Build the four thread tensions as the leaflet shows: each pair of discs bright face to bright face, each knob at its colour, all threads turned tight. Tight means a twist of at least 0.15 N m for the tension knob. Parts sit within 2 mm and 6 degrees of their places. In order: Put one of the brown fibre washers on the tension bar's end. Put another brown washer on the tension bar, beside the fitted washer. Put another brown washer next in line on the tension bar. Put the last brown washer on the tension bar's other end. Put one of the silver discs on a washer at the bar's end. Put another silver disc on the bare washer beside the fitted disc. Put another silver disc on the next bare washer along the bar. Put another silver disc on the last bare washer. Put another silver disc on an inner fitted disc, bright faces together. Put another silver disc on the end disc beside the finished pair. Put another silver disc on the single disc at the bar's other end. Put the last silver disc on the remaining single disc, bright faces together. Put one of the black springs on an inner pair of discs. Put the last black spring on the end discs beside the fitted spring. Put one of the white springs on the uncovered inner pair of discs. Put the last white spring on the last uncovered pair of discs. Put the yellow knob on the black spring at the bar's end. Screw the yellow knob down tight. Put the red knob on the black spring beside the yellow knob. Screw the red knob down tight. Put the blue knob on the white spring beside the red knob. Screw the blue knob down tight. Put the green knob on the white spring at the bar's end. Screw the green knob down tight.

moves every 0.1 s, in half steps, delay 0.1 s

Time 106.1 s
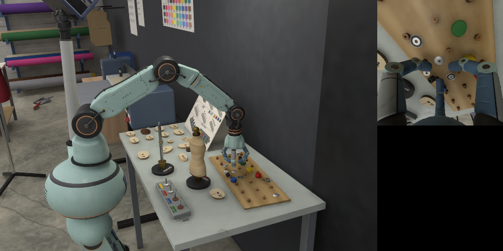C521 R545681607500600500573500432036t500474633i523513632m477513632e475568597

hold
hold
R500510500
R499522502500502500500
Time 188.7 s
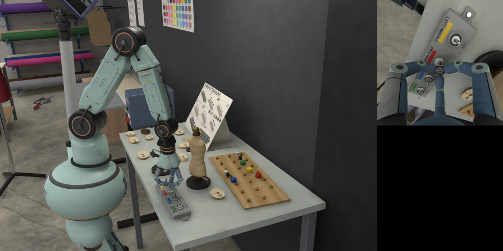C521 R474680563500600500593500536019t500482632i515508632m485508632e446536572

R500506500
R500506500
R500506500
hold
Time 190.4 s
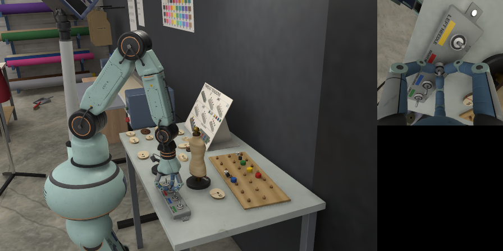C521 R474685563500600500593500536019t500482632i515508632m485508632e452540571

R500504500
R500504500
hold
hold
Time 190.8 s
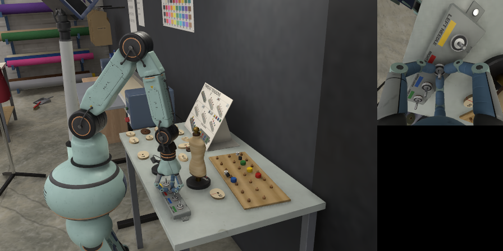C521 R474686563500600500593500536019t500482632i515508632m485508632e452540571

hold
Rt500502499i497498498m503498498
Rt500500499i499500500m501500500
Rt500498500i502501500m498501500
Rt500495500i504502500m496502500
Rt500493500i508504500m492505500
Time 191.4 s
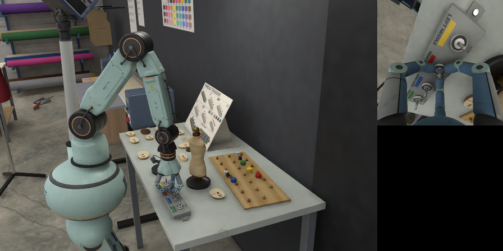C521 R474686563500600500593500536023t500479632i516509632m484509632e452540571

Rt500495500i506504500m494504500
Ri504503501m496503501
Rt500499501
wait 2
R500494500
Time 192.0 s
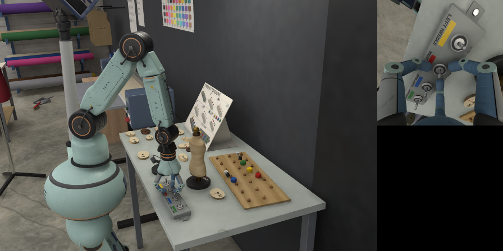C521 R474686563500600500593500536036t500474633i522513633m478513633e452540571

R500482500
R500468500
R500456500
R500452500
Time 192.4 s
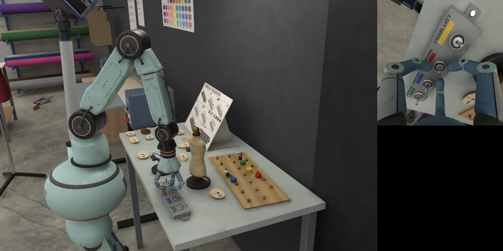C521 R474681563500600500593500536036t500474633i522513633m478513633e446536572

R500456500
R500462500
R500472500
R500484500
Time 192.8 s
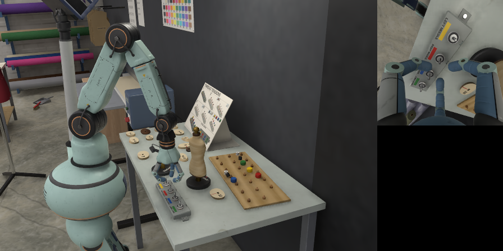C521 R474671563500600500593500536036t500474633i522513633m478513633e438531574

hold
hold
hold
Rt500498502i502501502m498501502
Rt500487509i512507510m488507510
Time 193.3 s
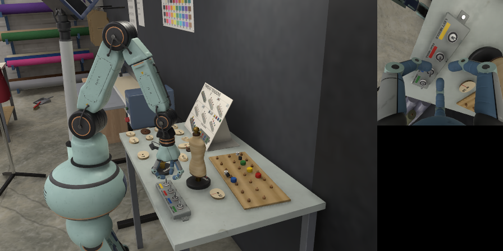C521 R474671563500600500593500536037t500473633i523513633m477513633e438531574

Rt500468515i530517515m470517515
Rt500455512i539523512m461523512
Rt500459504i535520504m465520504
Ri521512498m479512498
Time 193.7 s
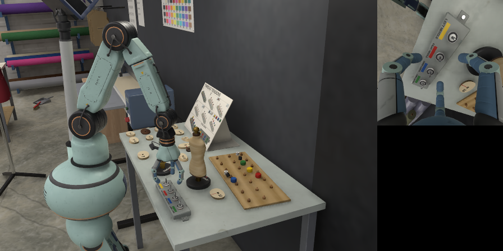C521 R474671563500600500593500536127t500428649i562536649m438536649e438531574

hold
Rt500497499
hold
R505494496t500512500i490494500m510494500
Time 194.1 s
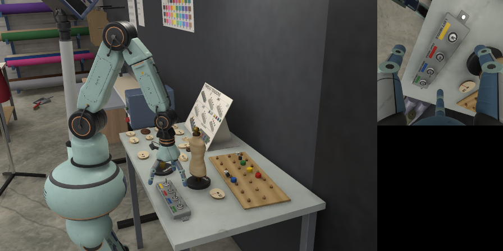C521 R474671563500600500593500536142t500418647i570541647m430541647e438531574

R510482490500502500500t500512500
R521474480t500510499i490494499m510495499
R536470470500504500500t500506499i491495499m509495499
R551470458500506500500t500506500i490494500m510494500
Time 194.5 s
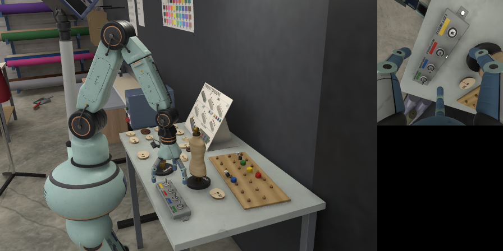C521 R479666559500600500594500534117t500432647i557533646m443533646e436530573

R567472451500508500500t500506500i489494500m511494500
R580476449500510500500t500506500i489494500m511494500
R589480449500514500500t500507500i489494500m510494500
R593488454498518499500t500508500i489494500m510494500
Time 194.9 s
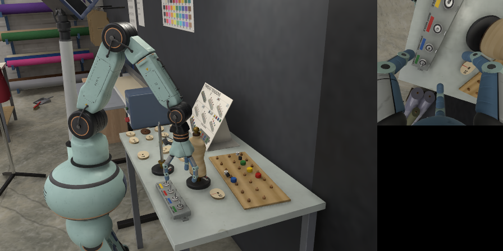C521 R493660550500600501596500528095t500439647i545526646m454527646e442533569

R596496460498522499500t500509500i490494500m510494500
R593502474498528499500t500509500i490494500m510494500
R588506490498532499500t500509500i490494500m510494500
R584508506499536497500t500511500i490494500m510494500
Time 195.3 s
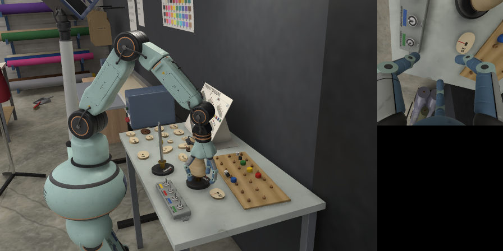C521 R516660543499600500600501506066t500451647i532518647m468519647e454542565

R574506523499538497500t500512500i490494500m510494500
R566502542501538498500t500512500i494497500m509495500
R561500562501538498500t500513500i496497500m504497500
R552502578498534499500t500513500i497498500m503498500
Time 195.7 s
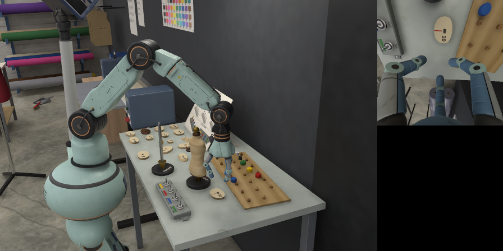C521 R529660549499600500598501481043t500464647i523514647m477513647e462549568

R542506588498528499500t500502499i497498499m503498499
R532510594501524498500t500504498i491495497m508495497
R522514595501520498500t500502500i499499500m501499500
R511520591501516498500t500507499i496498499m503498499
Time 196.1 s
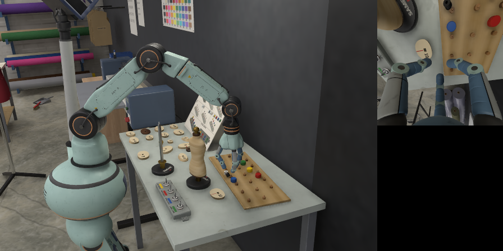C521 R538662571500600500591500459028t500473646i517510645m483509645e466553578

R502528591501512498500t500508498i495497497m506497497
R496532585500510500500t500499500i501501500m499501500
R490534575502508501500t500498501i505503502m496503502
R486536557t500498502
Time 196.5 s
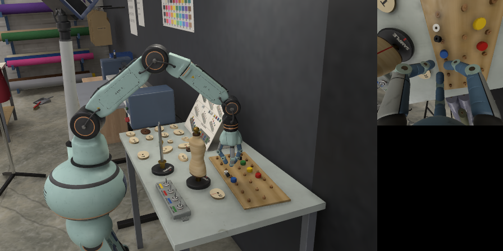C521 R538668588500600499588500453023t500477645i516509644m484509644e468555586

R489534535501502498500
R493528521
R497520510
R499514502
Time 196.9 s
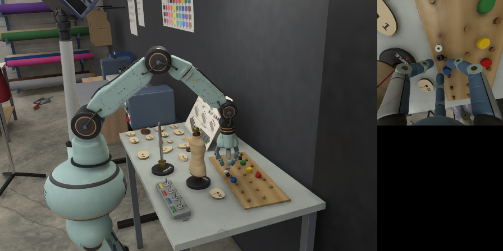C521 R535675595500600500587500451030t500477647i520512646m480511646e469557589

R500508500
R500504500
hold
hold
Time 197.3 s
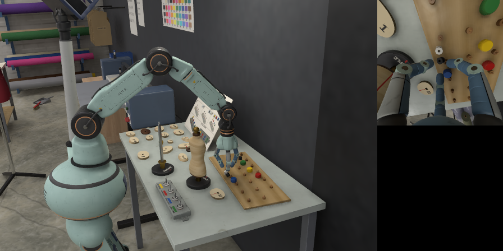C521 R535676595500600500587500451030t500477647i521512646m480511646e470558589

hold
R498510499
R498522499
R498532499
R500532500
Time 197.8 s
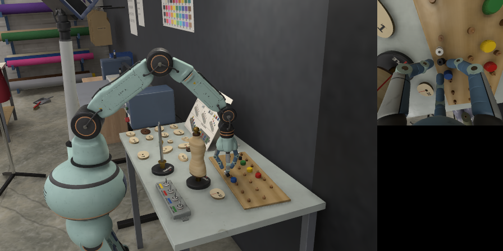C521 R535680595500600500587500451030t500477647i521512646m480511646e471560589

R499528502
R499520502
R500512500
R500508500
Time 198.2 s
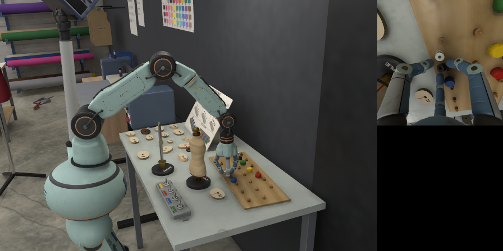C521 R535685595500600500587500451030t500477647i521512646m480511646e473563590

hold
R500502500
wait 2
Rt500505500i496498500m504498500
hold
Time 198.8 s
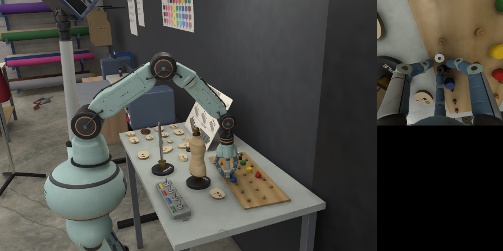C521 R535686595500600500587500451029t500478647i520511646m481511647e473563590

Rt500505500i496498500m504497500
Rt500505500i496498500m504497500
Rt500505500i496498500m504497500
Rt500505500i496497500m504498500
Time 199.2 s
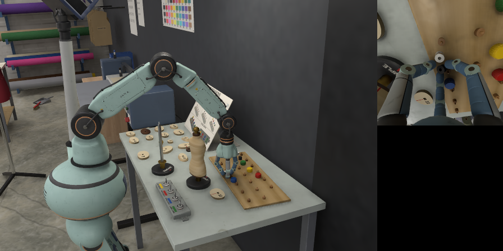C521 R535686595500600500587500451019t500484647i516509647m485508647e473563590

Rt500505500i500500499m500501500
Rt500503499i496498498m505498498
Rt500505496i491496495m509495495
Rt500508495i487493494m513492493
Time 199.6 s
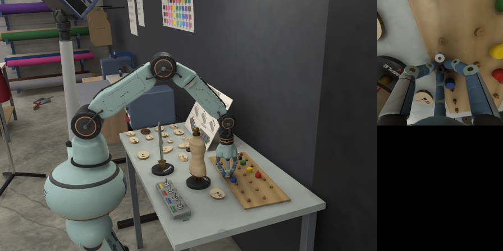C521 R535686595500600500587500451015t500487647i515509646m486508647e473563590

Rm512493494
Rm511495494
hold
Rt500506497
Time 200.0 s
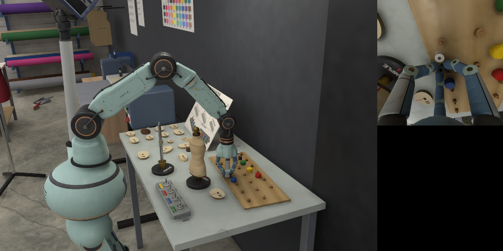C521 R535686595500600500587500451013t500488646i515508646m487506646e473563590

hold
R498500499
R496500500
R493502501
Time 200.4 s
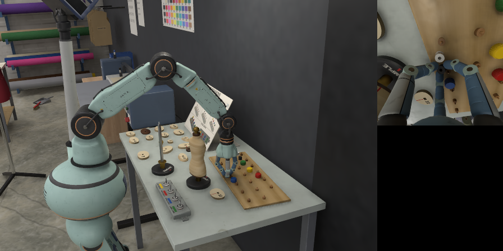C521 R535686595500600500587500451013t500488646i515508646m487506646e473563590

R493502501
R496502500
Ri487495494m511496495
hold
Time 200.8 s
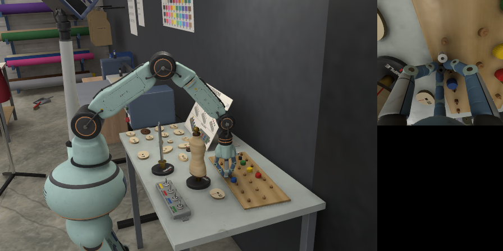C521 R534686595500600500587500451013t500488646i515508646m487506646e473562590

hold
Rt500503499i493497497m506498497
Rt500499500i500499500m500499500
Rt500498500i502501500m498501500
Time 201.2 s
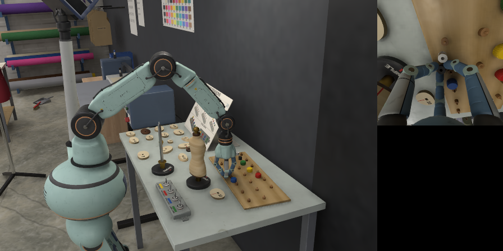C521 R534686595500600500587500451014t500488646i515508647m486507646e473562590

Rt500496500i504502500m497502500
Rt500492500i505503499m495504499
Ri504503500m496503500
Ri501501500
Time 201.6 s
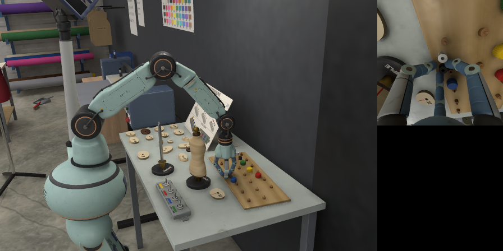C521 R534686595500600500587500451024t500481646i519510646m483509646e473562590

Rt500498501
R501500498500496500500
R504500498500488500500
R506500497500480500500
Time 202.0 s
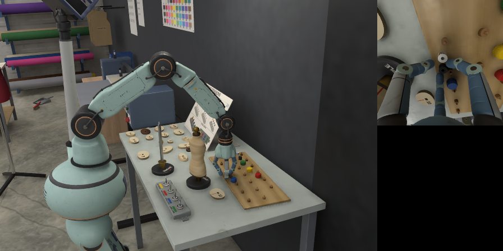C521 R534686595500600500589500455028t500478647i520511646m481510646e473563590

R507500495500476500500
R507498495500480500500
R504498498500488500500
R501500498500494500500
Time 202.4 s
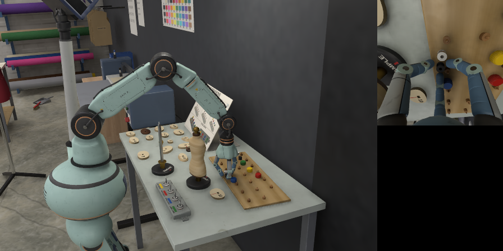C521 R535686594500600500594500467028t500478647i520511646m481510646e473563589

R500500500
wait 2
Rt500506500i496498500m504498500
hold
Rt500506500i496498500m504498500
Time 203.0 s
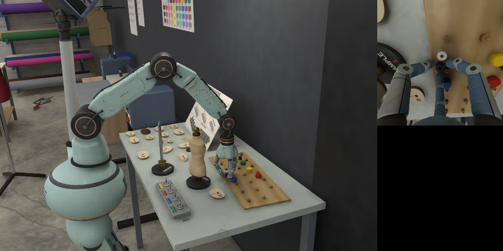C521 R535686594500600500595500469024t500481647i518510647m483510646e473563589

Rt500506500i496498500m504498500
Rt500506500i496498500m504498500
Rt500506500i496498500m504498500
Rt500503498i496498498m504498498
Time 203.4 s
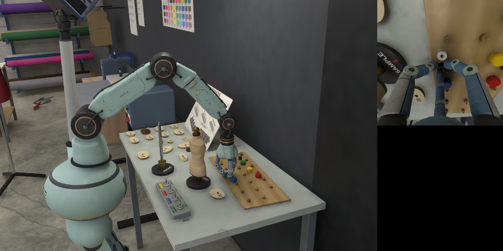C521 R535686594500600500595500469015t500487648i515509647m486508647e473563589

Rt500507495i490494494m510494494
Rt500512493i484490490m516491490
Rt500513493i484490490m516491490
Ri484491491m515491491
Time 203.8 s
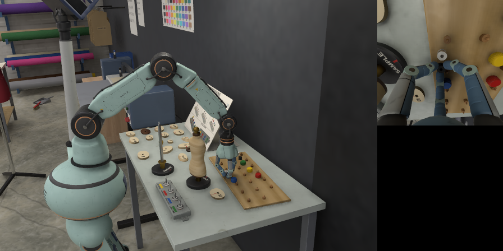C521 R535686594500600500595500469012t500488646i513508646m487507646e473563589

hold
hold
R500492500
R500482500
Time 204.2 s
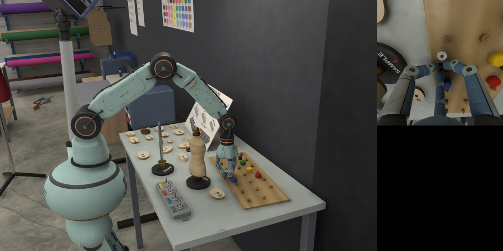C521 R535686594500600500595500469012t500488646i513508646m487507646e473563589

R501472498
R503466495
R509462480500498500500
R513462464
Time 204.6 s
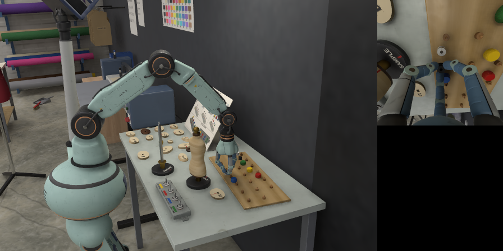C521 R536679593500600500595500469012t500488646i513508646m487507646e471559588

R517462445499496502500
R513464432499496502500
R508466422500494500500
R500470415500492500500
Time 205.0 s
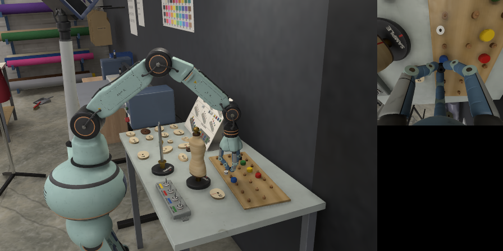C521 R539670578500600500596500472012t500488646i513508646m487507646e469557581

R491474410500490500500
R482480410500488500500
R472486408500486500500
R460490413499482502500
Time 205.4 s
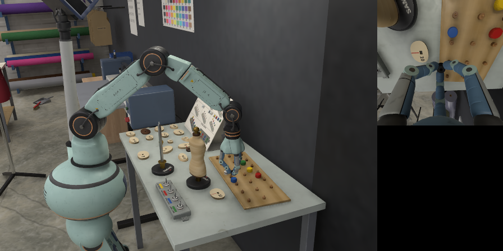C521 R536666559500600501598500481012t500488646i513508646m487507646e466554571

R449494423499470502500
R440498439500460500500
R427498459498454499500
R416500478497452501500
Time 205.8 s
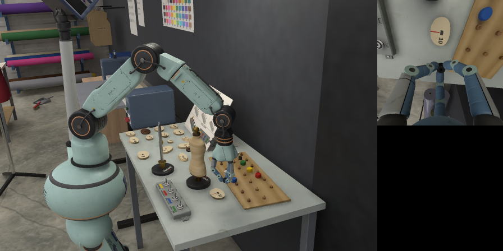C521 R523665545500600500600500509012t500488646i513508646m487507646e459547565

R407502498499462502500
R401504513501476503500
R400506526499486502500
R400508538500490500500
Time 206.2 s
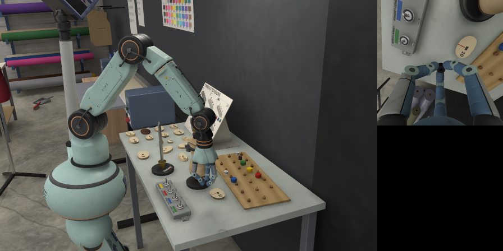C521 R502666546500600500596500529012t500488646i513508646m487507646e449538566

R403510546500492500500
R407512551501494503500
R421514550501496503500
R436516544501496503500
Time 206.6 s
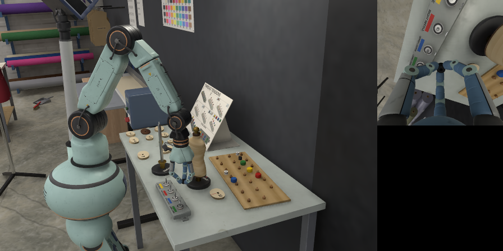C521 R482669556500600500594500534012t500488646i513508646m487507646e440532571

R453518535
R465518529
R484516516500500500500
R493516508
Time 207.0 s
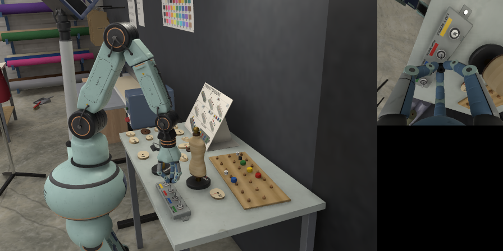C521 R474673562500600500594500535012t500488646i513508646m487507646e440532573

R499512502
R500506500
R500502500
hold
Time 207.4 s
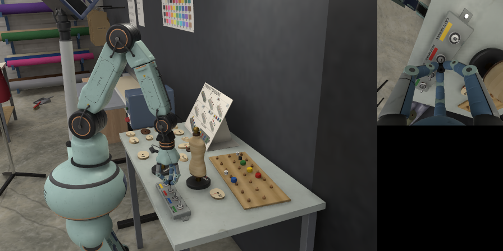C521 R474674563500600500594500535012t500488646i513508646m487507646e441532573

hold
R500502500
R500506500
R500508500
R500506500
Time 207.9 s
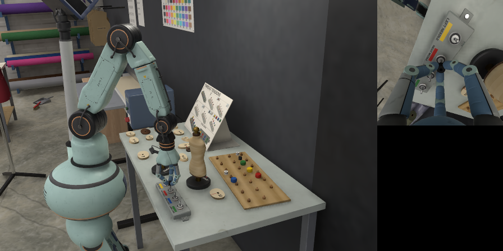C521 R474675563500600500594500535012t500488646i513508646m487507646e442533573

R500506500
R500506500
R500506500
R500504500
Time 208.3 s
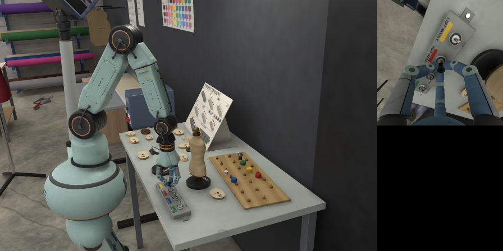C521 R474677563500600500594500535012t500488646i513508646m487507646e443534573

hold
R500502500
hold
hold
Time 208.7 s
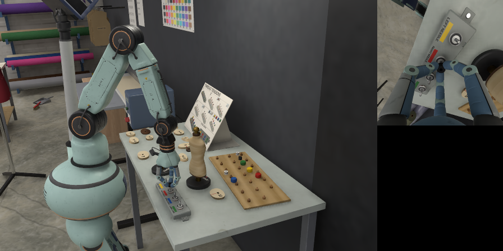C521 R474677563500600500594500535012t500488646i513508646m487507646e444534573

R500504500
R498508499
R500512500
R500512500
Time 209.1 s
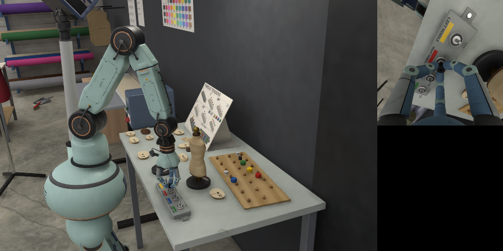C521 R474679563500600500594500535012t500488646i513508646m487507646e445535572

R500512500
R500512500
R500508500
R500506500
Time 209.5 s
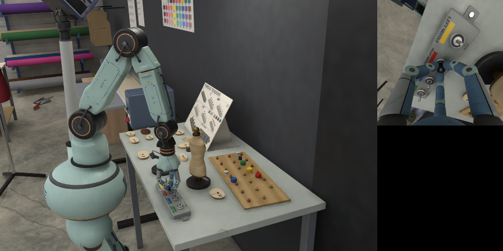C521 R474681562500600500594500535012t500488646i513508646m487507646e448537572

hold
hold
hold
Rt500509496i488493493m511493494
Rt500503499i496497498m504498498
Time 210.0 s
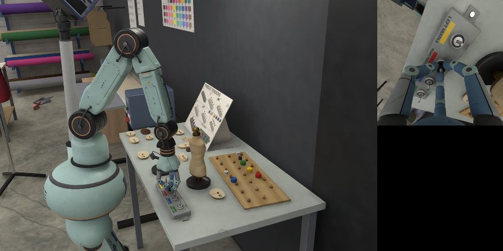C521 R474681562500600500594500535012t500488646i513508646m487507646e448537572

Rt500499500i501500500m499501500
Rt500497500i503502500m497502500
Rt500495500i504503500m496502500
Rt500489500i508504500m492504500
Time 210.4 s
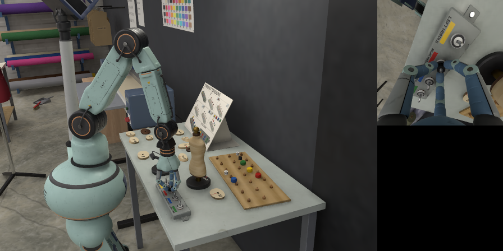C521 R474681562500600500594500535019t500485647i516509646m484509646e448537572

Rt500492500i505503500m495503500
Ri502501500
R500498500
R500484500
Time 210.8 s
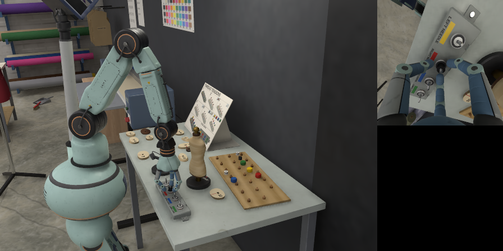C521 R474681563500600500594500535031t500477647i520512646m480512646e448537572

R501470498
R506466494
R514466487
R535468474
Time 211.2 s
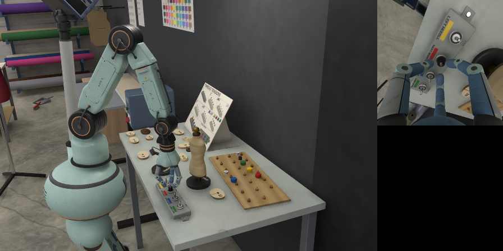C521 R476673561500600500594500535031t500477647i520512646m480512646e442533572

R554472462500502500500
R569474452
R582474448500502500500
R587480452500504500500
